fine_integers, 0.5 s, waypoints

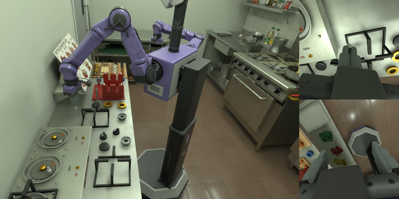R 386 -350 247, 0 0 -100, -87 -50 -1, 94. L 345 489 169, 0 -1 -100, 38 -93 1, 5. Base. Camera -416 963 771, 44 -71 -55, -82 -57 9
38561,-34995,24744,-27151,15691,-6,9400,34548,48894,16869,30733,5998,29,515,0,0,0

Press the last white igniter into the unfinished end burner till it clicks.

38567,-34995,24740,-27157,15694,-8,9400,27111,62533,14643,28036,14155,95,42,2,0,-1
